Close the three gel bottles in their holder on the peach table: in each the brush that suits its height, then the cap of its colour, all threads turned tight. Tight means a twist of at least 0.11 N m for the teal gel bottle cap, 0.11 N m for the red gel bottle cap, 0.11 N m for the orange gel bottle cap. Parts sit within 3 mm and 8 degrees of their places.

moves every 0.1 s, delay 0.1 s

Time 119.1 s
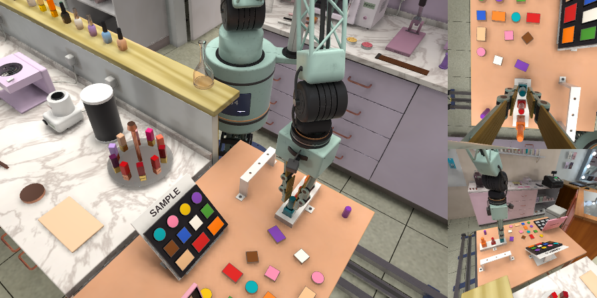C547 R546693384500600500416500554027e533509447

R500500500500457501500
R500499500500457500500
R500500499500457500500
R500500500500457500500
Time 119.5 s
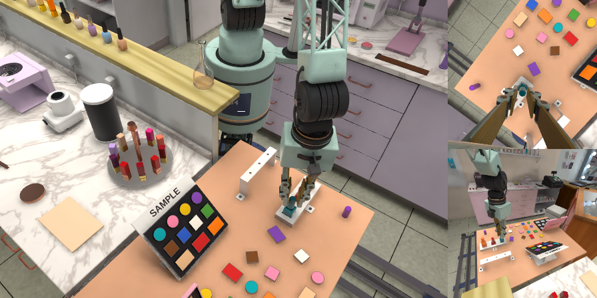C547 R546693384500600500400500495027e533509447

R500500500500457500500
R499500500500457500500
R500500500500458500500
R500500500500457500500
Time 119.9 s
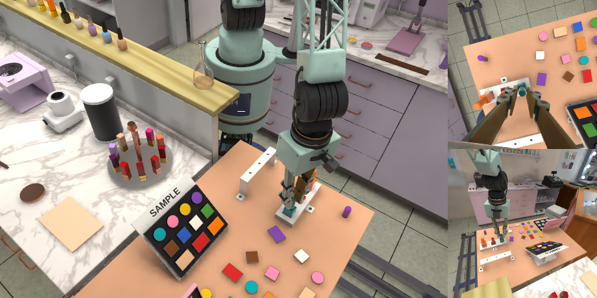C547 R546693384500600500422500437027e533509447

R500500500500457500500
R500500500500457500500
R500500500500457500500
R500500500500457500500
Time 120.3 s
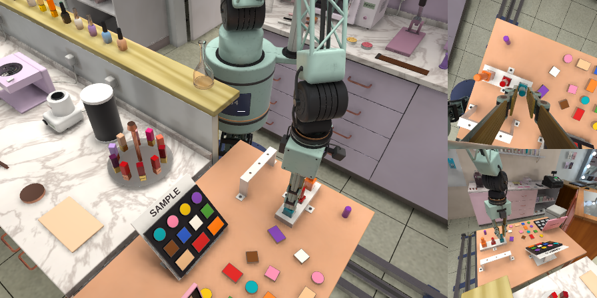C547 R546693384500600500474500403027e533509447

R500500500500458500500
R500500500500457500500
R500500500500457500500
R500499500500457500500
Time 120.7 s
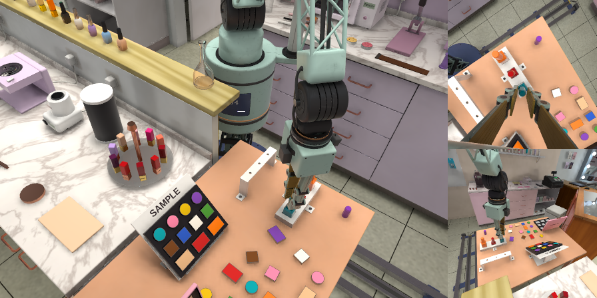C547 R546693384500600500536500407027e533509447

R500499500500457500500
R500500500500457500500
R500501500500457500500
R500500500500457500500
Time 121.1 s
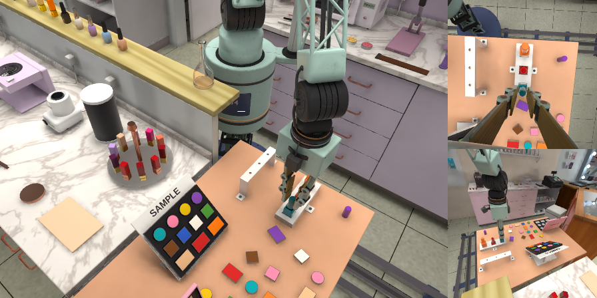C547 R546693384500600500584500446027e533509447

R500499500500457500500
R500500500500460500500
R500500500500475500500
R500500500500491500500
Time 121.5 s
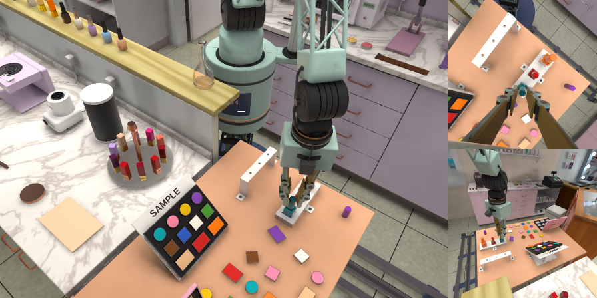C547 R546693384500600500600500502027e533509447

hold
hold
R500500500500500500488
hold
hold
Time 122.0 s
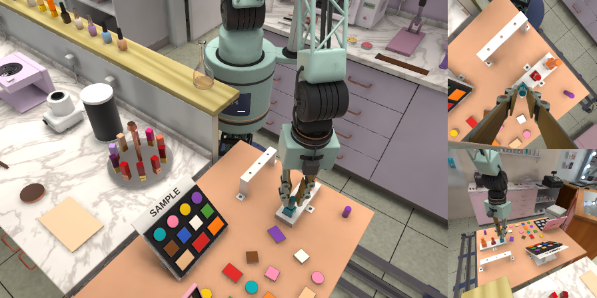C547 R546693384500600500600500505027e533509447

hold
hold
hold
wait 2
R500501500500518500500
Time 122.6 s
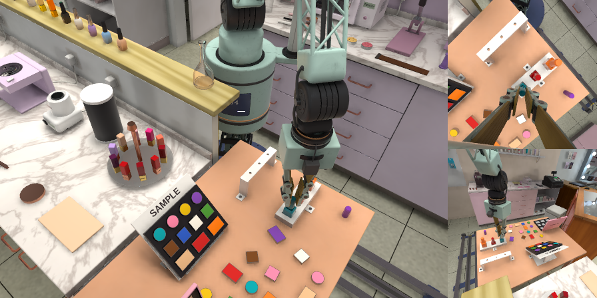C547 R546693384500600500600500505017e533509447

R500501500500535500500
R500501500500543500500
R500502500500543500500
R500502500500544500500
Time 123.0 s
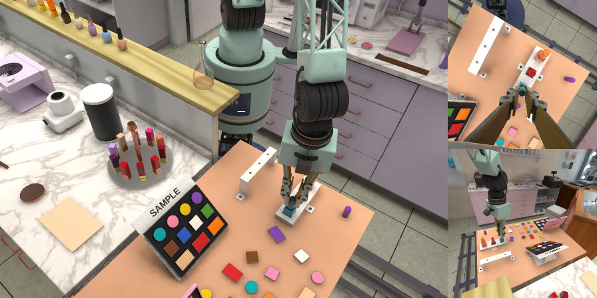C547 R546693384500600500591500458017e533509447

R500502500500543500500
R500502500500543500500
R500502500500543500500
R500502500500543500500
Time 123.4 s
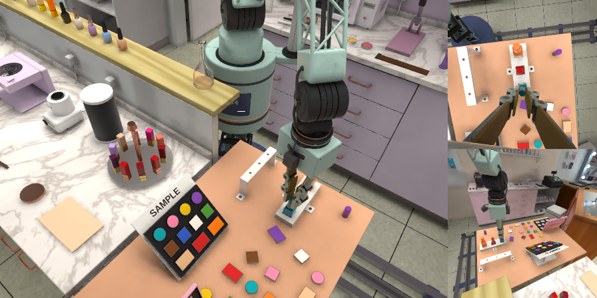C547 R546693384500600500549500413017e533509447

R500502500500543500500
R500502500500543500500
R500502500500543500500
R500502500500543500500
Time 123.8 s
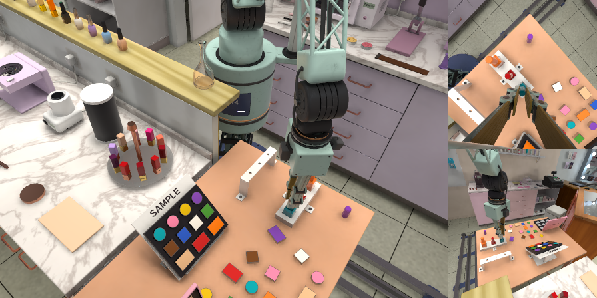C547 R546693384500600500488500401017e533509447

R500502500500543500500
R500502500500543500500
R500502500500543500500
R500502500500543500500
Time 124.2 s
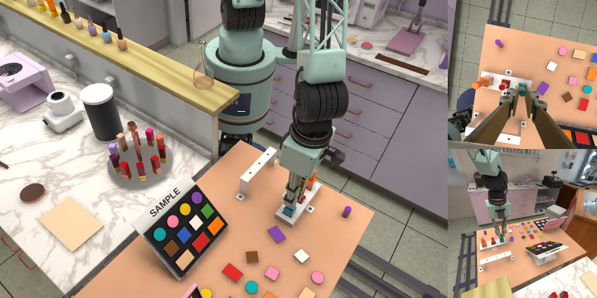C547 R546693384500600500432500427017e533509447

R500502500500543500500
R500502500500543500500
R500502500500543500500
R500502500500543500500
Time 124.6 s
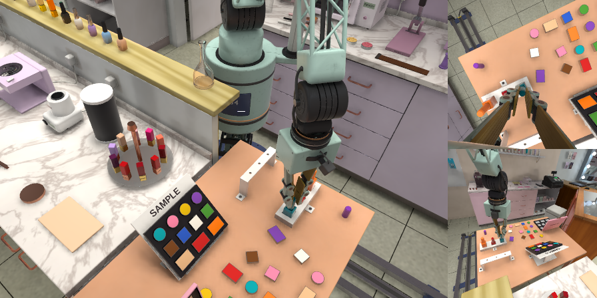C547 R546693384500600500402500481017e533509447

R500502499500543500500
R500502499500543500500
R500503499500543500500
R500503500500543500500
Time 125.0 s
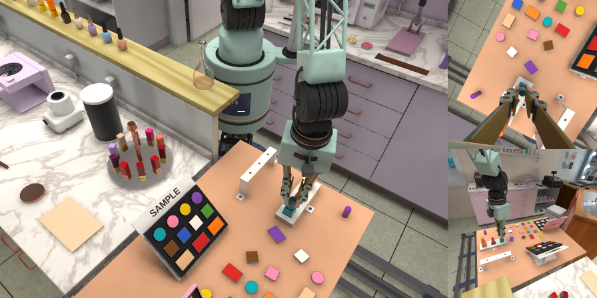C547 R546693384500600500409500542017e533509447

R500502500500543500500
R500503500500543500500
R500503500500543500500
R500503499500543500500
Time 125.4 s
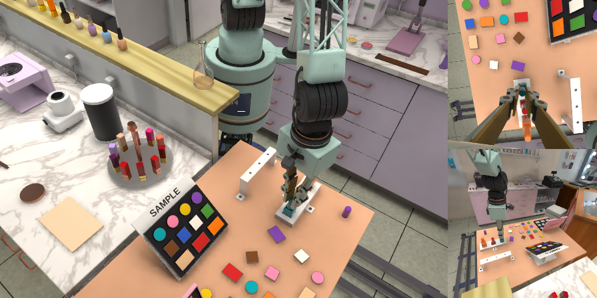C547 R546693384500600500451500587017e533509447

R500502500500543500500
R500502500500543500500
R500502500500543500500
R500502500500543500500
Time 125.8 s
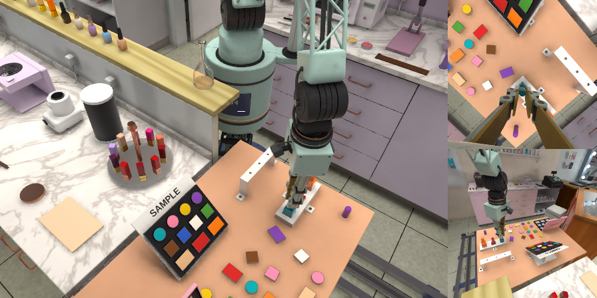C547 R546693384500600500512500599017e533509447

R500502500500543500500
R500502500500543500500
R500502500500543500500
R500502500500543500500
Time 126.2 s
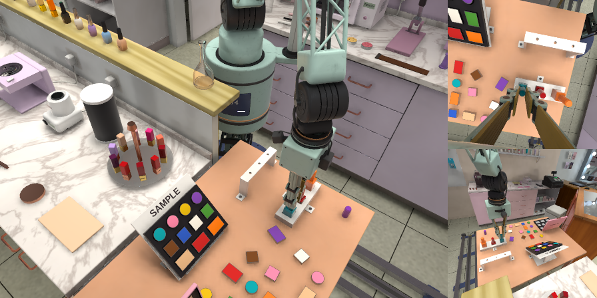C547 R546693384500600500568500573017e533509447

R500502500500540500500
R500502500500525500500
hold
R500502500500501500500
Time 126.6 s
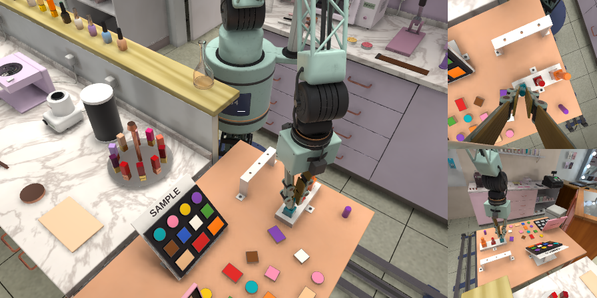C547 R546693384500600500594500535017e533510447

hold
R500502500500499500510
hold
hold
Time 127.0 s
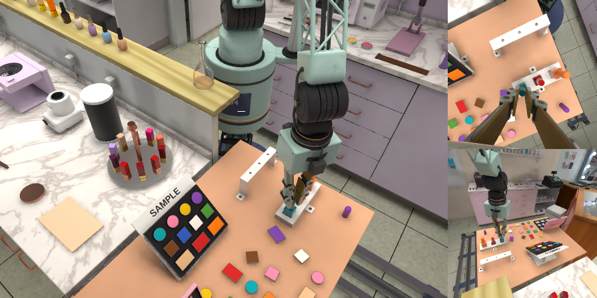C547 R546693384500600500594500535020e533510447

hold
hold
hold
R500500500500483500500
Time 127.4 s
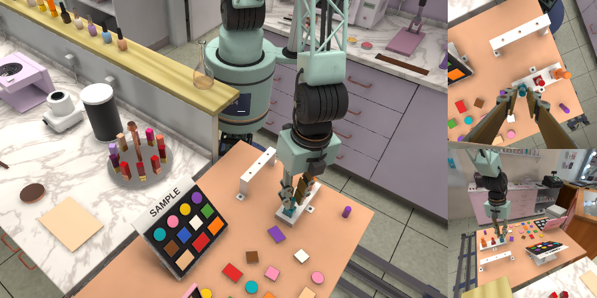C547 R546694384500600500594500535028e533510446

R500500500500466500500
R500500500500458500500
R500500500500458500500
R500500500500459500500
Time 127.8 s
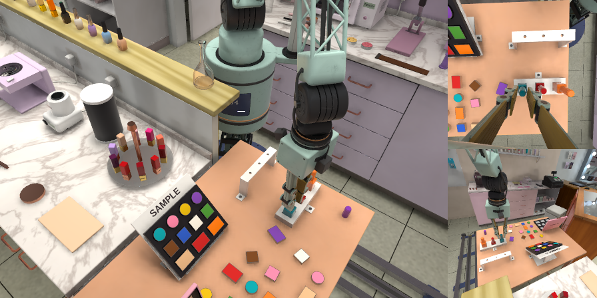C547 R546694384500600500562500578028e533510446

R500500500500458500500
R500499500500458500500
R500500500500458500500
R500500500500458500500
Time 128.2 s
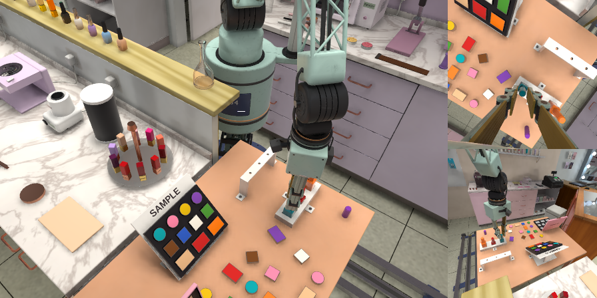C547 R546694384500600500506500600028e533510446

R500500500500459500500
R500499500500459500500
R500500500500458500500
R500500500500458500500
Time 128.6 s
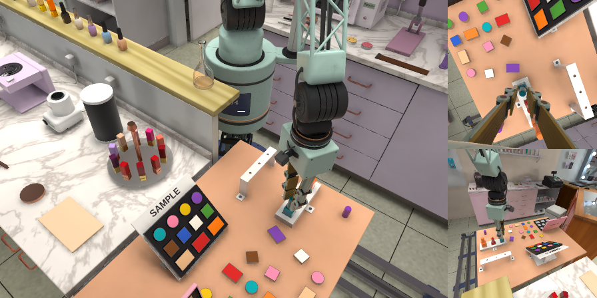C547 R546693384500600500448500585028e533510447

R500500500500458500500
R500499500500458500500
R500500500500458500500
R500500500500459500500
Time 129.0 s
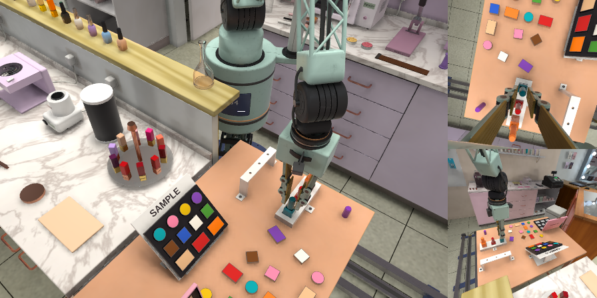C547 R546693384500600500408500539028e533509447

R500500500500459501500
R499500500500458501500
R500500500500458500500
R500500500500458500500
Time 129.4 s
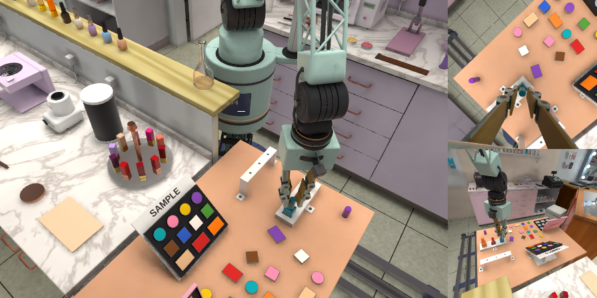C547 R546693384500600500402500480028e533510447

R500500500500458500500
R500500500500458500500
R500500500500459500500
R500500500500459500500
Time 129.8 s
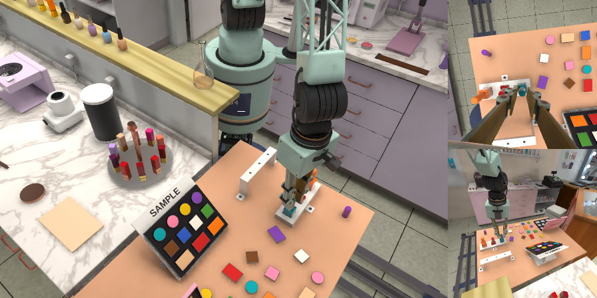C547 R546693384500600500431500427028e533510447

R500499500500461500500
R500500500500475500500
R500500500500491500500
hold
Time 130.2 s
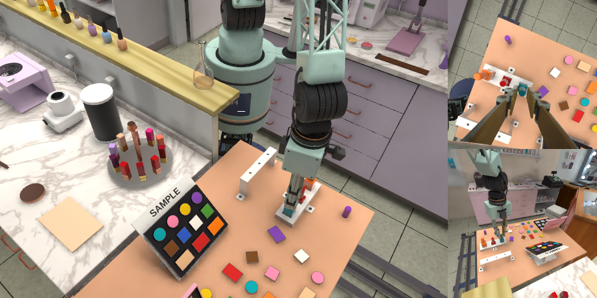C547 R546693384500600500463500407028e533509447

hold
R500500500500500500487
hold
hold
hold
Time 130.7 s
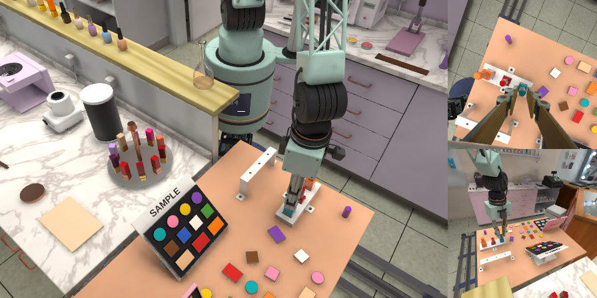C547 R546693384500600500463500407019e533510447

hold
hold
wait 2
R500500500500517500500
R500500500500534500500
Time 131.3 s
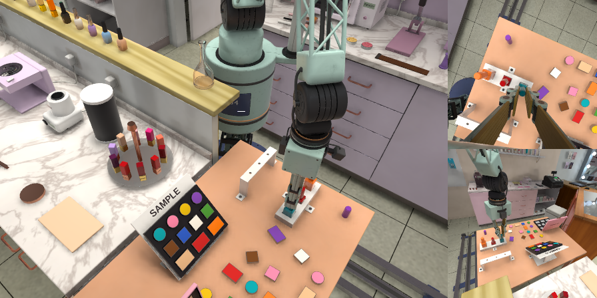C547 R546693384500600500461500408018e533510447

R500501500500542500500
R500501499500542500500
R500501499500542500500
R500502499500542500500
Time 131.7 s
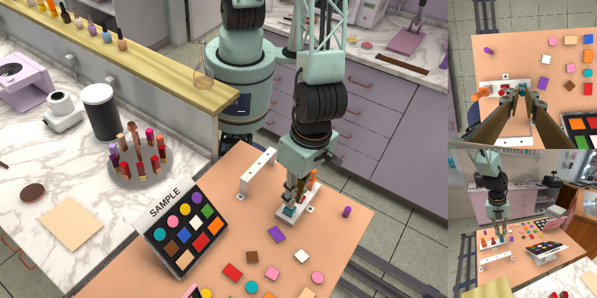C547 R546693384500600500416500446018e533510446

R500502499500542500500
R500502499500542500500
R500502499500541500500
R500502499500541500500
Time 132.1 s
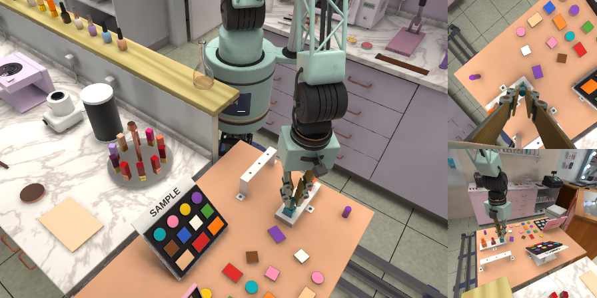C547 R546694384500600500400500504018e533510446

R500502499500542500500
R500502499500542500500
R500502499500542500500
R500502499500542500500
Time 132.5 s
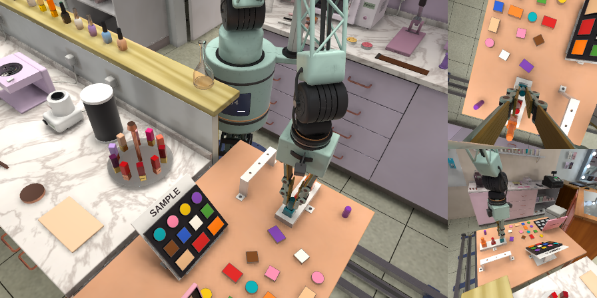C547 R546694384500600500421500561018e533510446

R500502499500542500500
R500502500500541500500
R500502500500541500500
R500502500500542500500
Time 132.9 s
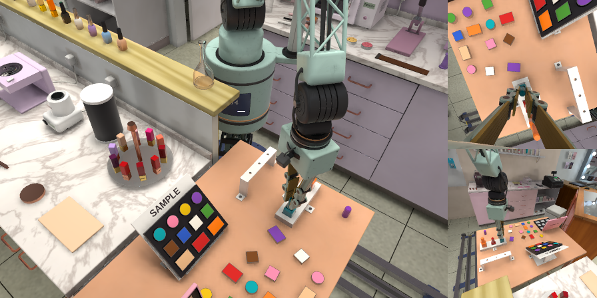C547 R546694384500600500469500595018e533510446

R500502500500543500500
R500503500500543500500
R500503500500543500500
R500503500500543500500
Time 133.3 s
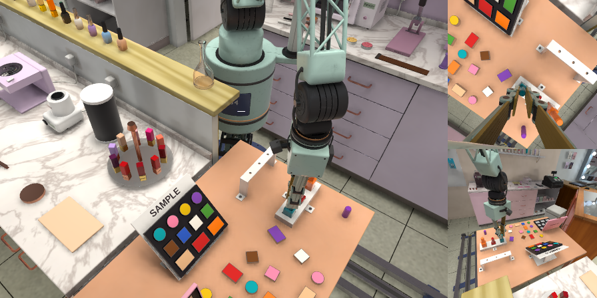C547 R546693384500600500529500596018e533510447

R500503500500543500500
R500503500500543500500
R500504500500543500500
R500504500500540500500
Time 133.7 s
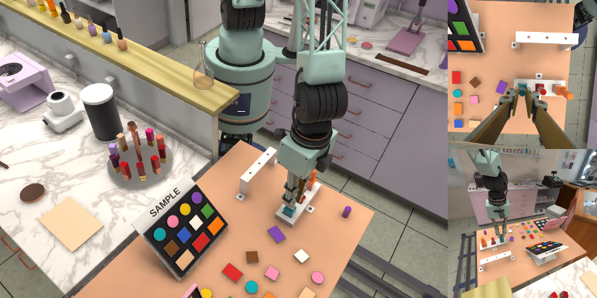C547 R546693384500600500579500562018e533510447

R499504500500526500500
hold
R500504500
hold
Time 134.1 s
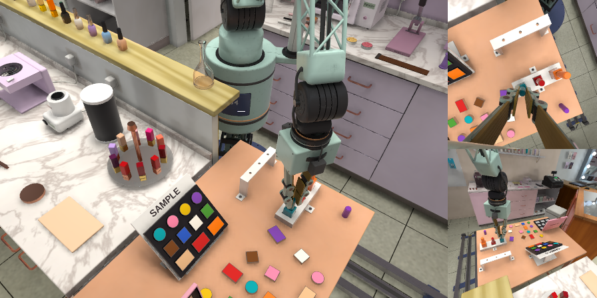C547 R546693384500600500593500536018e533510447

R500504500500501500510
hold
hold
hold
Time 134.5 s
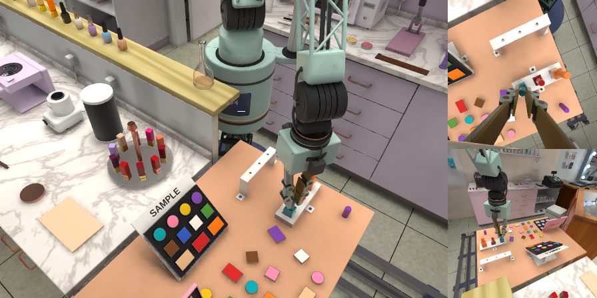C547 R546694384500600500594500535029e533510446

hold
hold
hold
hold
R500492500
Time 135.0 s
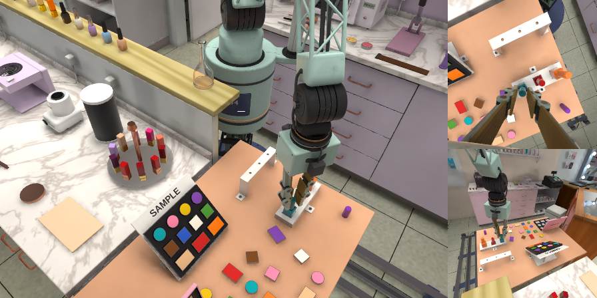C547 R546694384500600500594500535028e533510446

R500484500500500500540
R500471500500500500540
R500464500500500500540
R500458500501500500531
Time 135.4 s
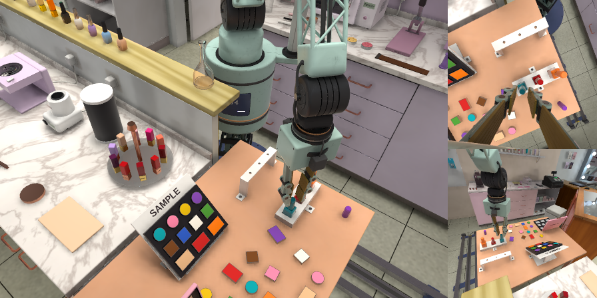C547 R546686384500600499594500535046e531504453

R500459500
R500469500
R500479500
R500490500
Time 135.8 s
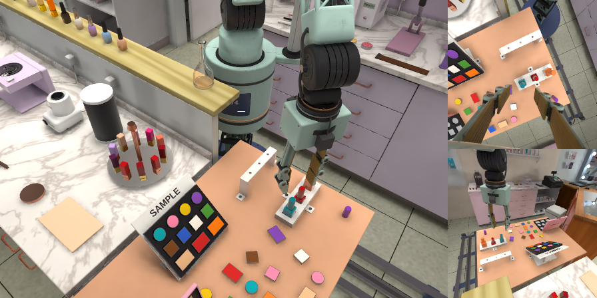C547 R546671384500600500594500535070e530498462

R500497499
hold
hold
hold
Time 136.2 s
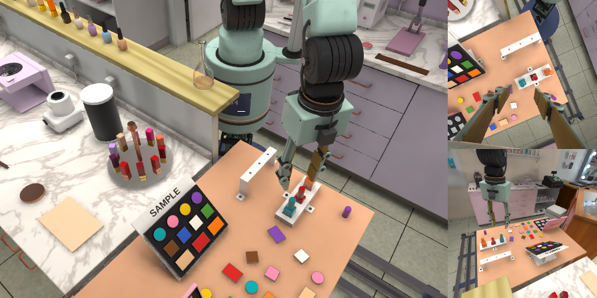C547 R546669384500600500594500535070e530498462

hold
hold
hold
hold
